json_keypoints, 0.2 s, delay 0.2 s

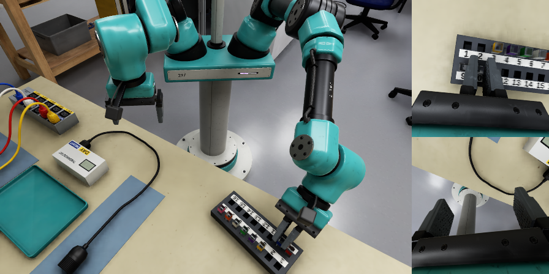R 636 -256 993, 0 0 -100, 0 -100 0, 94. L 900 56 860, 44 -52 -73, -77 -63 -1, 12. Camera 1111 -129 1412, -68 5 -73, 7 100 1
{"right": {"points": [635.7, -256.3, 1112.6, 635.7, -199.3, 992.6, 635.7, -313.3, 992.6]}, "left": {"points": [847.2, 118.5, 947.5, 888.0, 45.6, 859.9, 912.6, 65.8, 860.3]}}

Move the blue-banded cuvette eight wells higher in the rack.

{"left": {"points": [848.1, 118.5, 946.3, 883.2, 40.8, 858.7, 919.4, 70.5, 859.4]}}
